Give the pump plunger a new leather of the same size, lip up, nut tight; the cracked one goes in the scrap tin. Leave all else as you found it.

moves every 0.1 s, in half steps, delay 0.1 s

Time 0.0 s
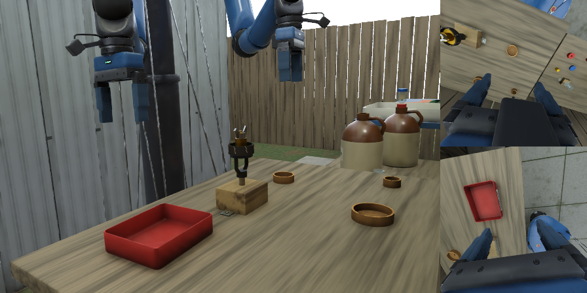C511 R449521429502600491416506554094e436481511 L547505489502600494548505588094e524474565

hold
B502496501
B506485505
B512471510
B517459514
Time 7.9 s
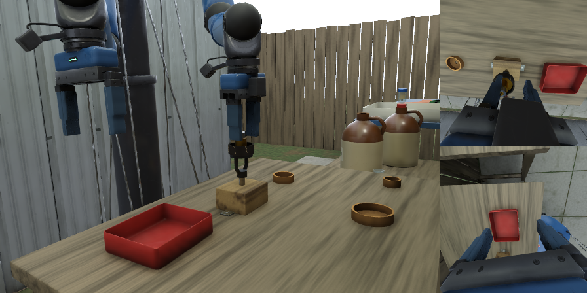C511 R446521392502600492412506547094e427481473 L511532434500600500433500426047e502462513

L449500554
L449502540
L458500513
L464498485
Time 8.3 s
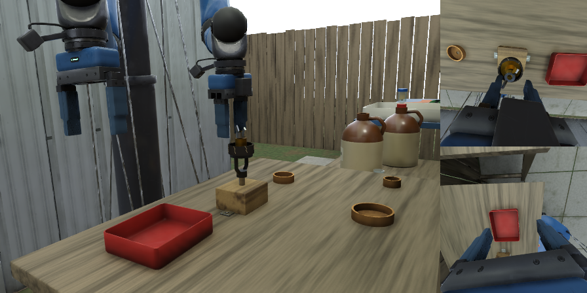C511 R447521392502600492412506546094e427481473 L503532443500600500433500426048e498469523

L468498470
L480500465
L499500464
L528498453
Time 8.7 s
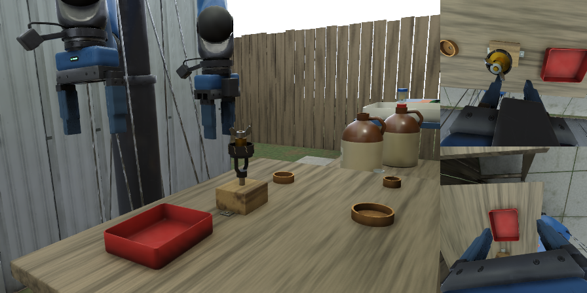C511 R446521392502600491412506546094e427481473 L498532439500600500433500426048e496466518

L553496448
L551496464
L539498491
L532500516
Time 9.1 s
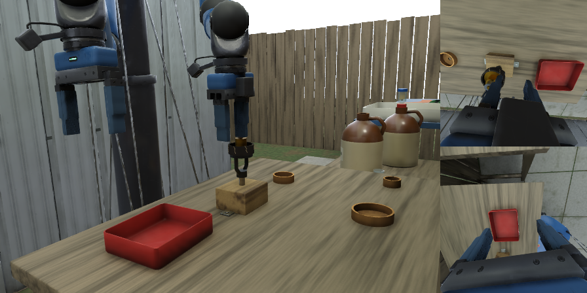C511 R446521392502600491412506547094e427481473 L506532429500600500433500426047e500457507

L530500532
L520500537
L503500539
L472500547
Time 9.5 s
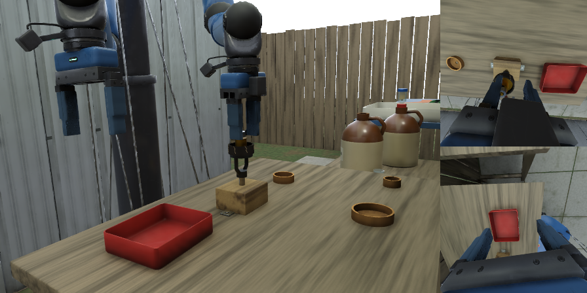C511 R446521392502600492412506547094e427481473 L512532434500600500433500426047e502462513

L449500554
L449502538
L458500513
L466498486
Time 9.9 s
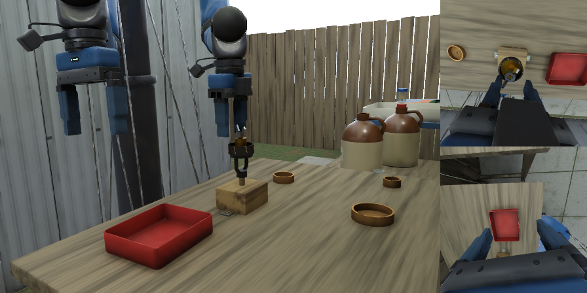C511 R447521392502600492412506546094e427481473 L504532443500600500433500426048e498469523

L468498468
L480498463
L497498463
L528498455
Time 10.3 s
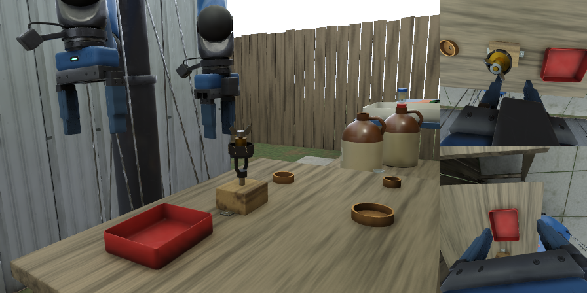C511 R446521392502600491412506546094e427481473 L498532438500600501433501426048e496466518

L553498448
L551498464
L540498489
L534500516
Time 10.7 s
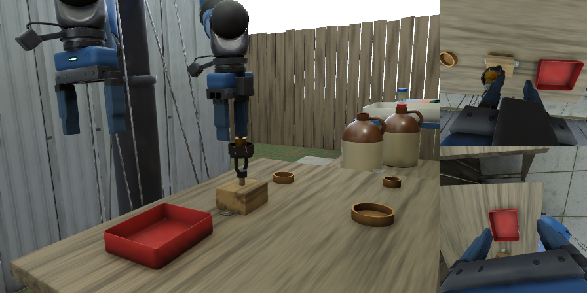C511 R446521392502600491412506547094e427481473 L506531429500600500433500426047e500457507

L532498532
L520500537
L503500537
L472500547
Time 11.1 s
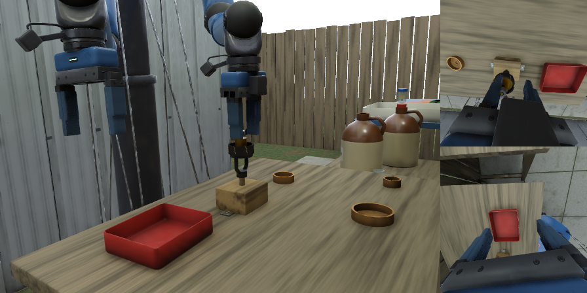C511 R446521392502600492412506547094e427481473 L512531434500600500433500426047e502462513

L447500554
L447502540
L460500511
L466498486
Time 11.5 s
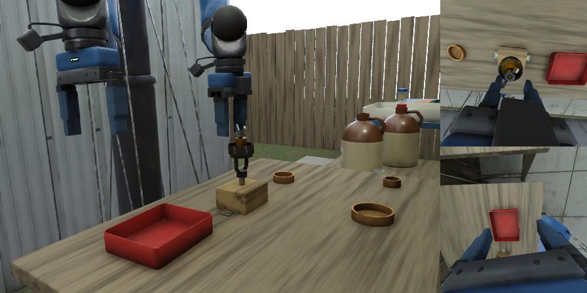C511 R447521392502600492412506546094e427481473 L504532443500600500433500426048e498470523

R502500500500498500460 L468498470
R514500502498492498460 L480500463
R526498505496486498460 L497498463
R537496509495480495500 L528498455
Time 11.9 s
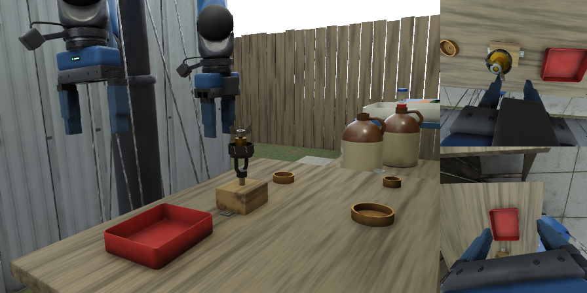C511 R448521393504599491410507543086e427481474 L498532437500600501433501426048e496465516

R545496514493474495466 L553498448
R549496514491472495500 L551496464
R553494513489470495500 L539498491
R551494512491470495500 L534500516
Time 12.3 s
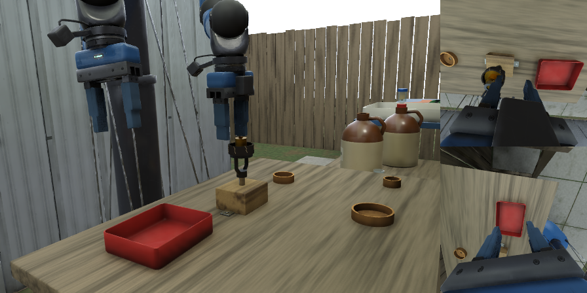C511 R457520395509599486404512526054e427481476 L506531429500600500433500426047e500458507

R549494514491472495500 L530500532
R548494516488472497500 L520500535
R548494516488474497500 L503500537
R539494511490480497500 L472500547
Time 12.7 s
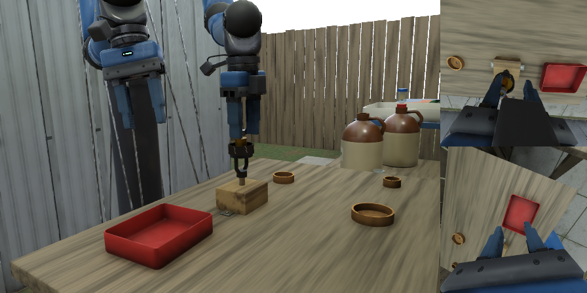C511 R468519398515597481401516503045e428482480 L512531434500600500433500426047e502462513

R525496507494486497500 L453500553
R512498503 L482500532
R502498502498498500500 L520500502
L523500491
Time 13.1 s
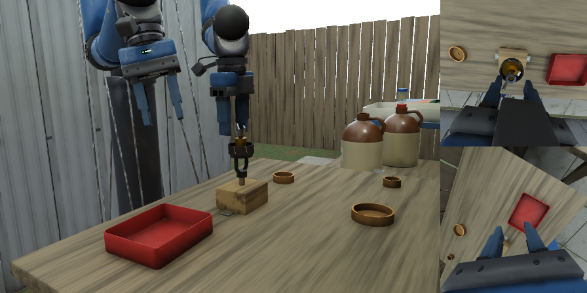C511 R474518400519596478402518491045e428482481 L507531443500600500433500426048e499469522

R500502498
hold
L500498500500500500460
L500498502500500500460
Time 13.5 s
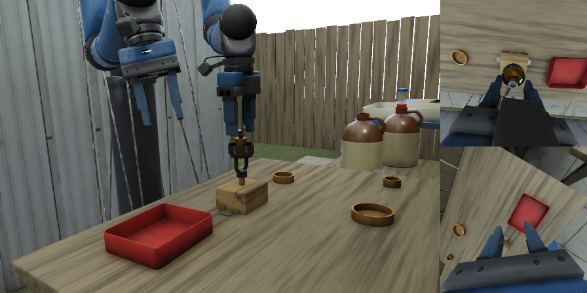C511 R474518399519596478402517491045e427482481 L510531441500600500433500426048e501468521

L500498502500500500460
hold
L500500500500500500462
hold
